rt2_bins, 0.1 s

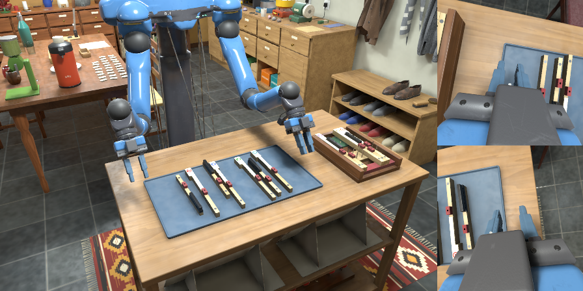R 653 -395 128, 61 1 -79, 2 -100 0, 34. L 751 191 112, 62 -1 -79, -2 -100 -1, 22. Base. Camera 1559 -524 775, -78 35 -52, 43 90 -2

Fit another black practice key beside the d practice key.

0 128 128 128 128 128 128 162 127 110 127 128 128 128 196 128 128 128
